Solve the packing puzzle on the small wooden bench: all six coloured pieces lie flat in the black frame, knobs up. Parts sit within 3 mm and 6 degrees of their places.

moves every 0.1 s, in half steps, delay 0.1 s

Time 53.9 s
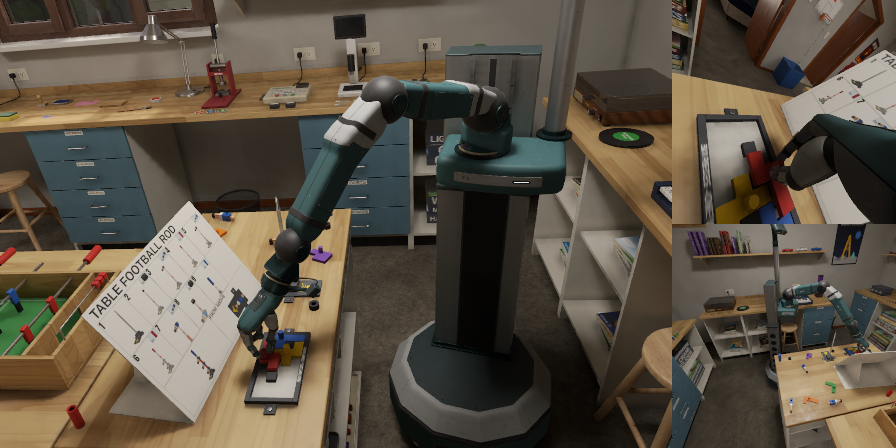C531 R438692447502600495415499447001t515536624i516560626m507544566e513581506

R501504499
R500504500
R500504500
R499508501t501505499i501493498
R500510503
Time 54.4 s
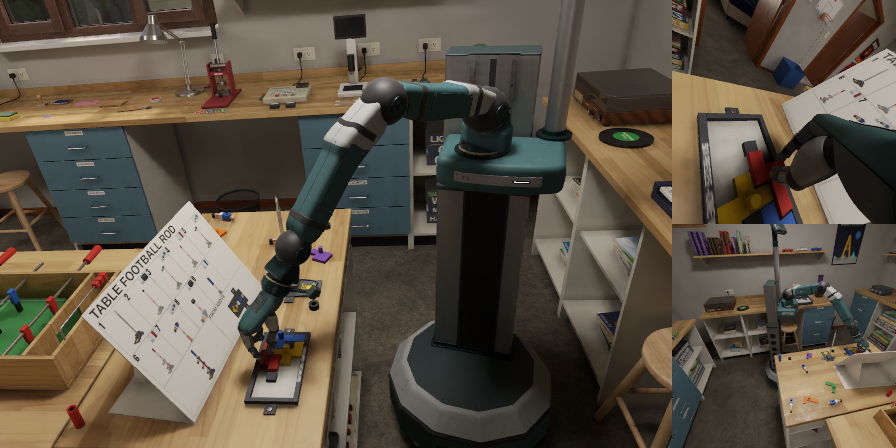C531 R439693447502600495415499447001t515536624i516560626m507544566e513581506

R500510503
R500508500i500495498
Rt501505499m500500501
hold
hold
Rt500503499i500498499
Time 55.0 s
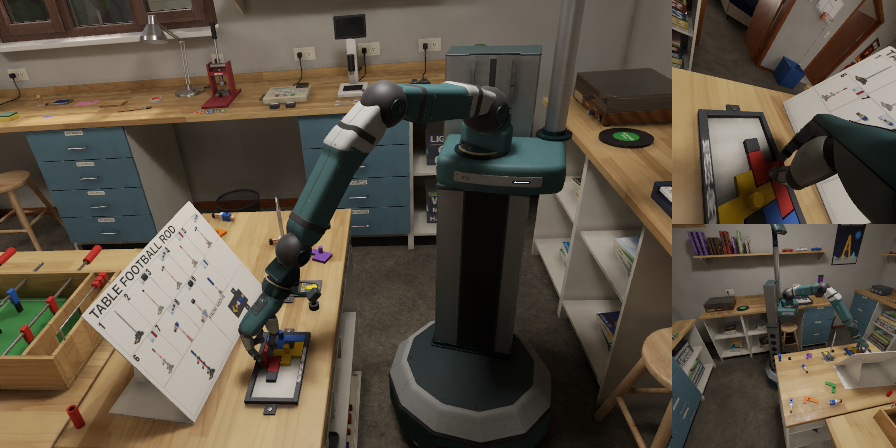C531 R439695447502600495415499447002t515535625i516560625m507544567e512583506

Rt500500499i500500501m500500499
Rt500498500i500502500
Rt500496500i500504500
Rt500492500i499506499m500500502
Rt500494500m500501503
Rt500497500i499502500m500501504
Rm500500502
Rm499500502
